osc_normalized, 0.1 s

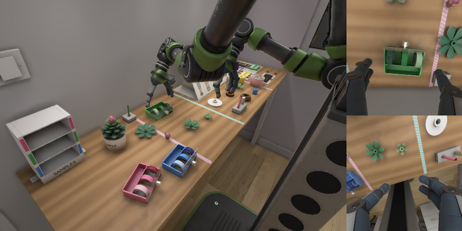R 256 -144 984, -11 -1 -99, -22 -97 4, 62, tips 0 -40 145, 12 39 147, -12 39 147. L 527 -34 888, 0 0 -100, 8 100 0, 126, tips 0 75 145, 12 -74 147, -12 -74 146. Base. Camera -8 552 1354, 49 -65 -58, -78 -63 4

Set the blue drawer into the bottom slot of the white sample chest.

[0.000, 0.000, 0.000, 0.000, 0.000, 0.000, 0.01, 0.000, 0.000, 0.000, 0.000, 0.000, 0.000, 0.000, 0.000, 0.000, -0.040, 0.049, 0.000, 0.004, -0.012, 0.014, -1.00, 0.000, 0.000, 0.000, 0.000, 0.000, 0.000, 0.000, 0.000, 0.000, 0.000, 0.000, 0.000]
